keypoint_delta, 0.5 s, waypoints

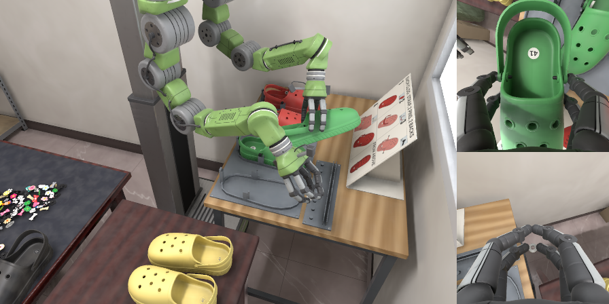R 213 702 615, 55 71 -44, -59 -5 -81, 0, tips 19 -8 146, 18 5 146, -18 13 146, -18 -14 147. L 263 684 908, -5 86 -51, 0 51 86, 109, tips 18 62 147, 18 -64 147, -18 -54 147, -18 53 147. Base. Camera 898, -2 66 75, 100 3 0

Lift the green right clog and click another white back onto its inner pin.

R518456633524493534530496530t500502499i500497499m500494498r500506498 L590490602545454373576393477t500445493i500580480m500575470r500427472 B500500500
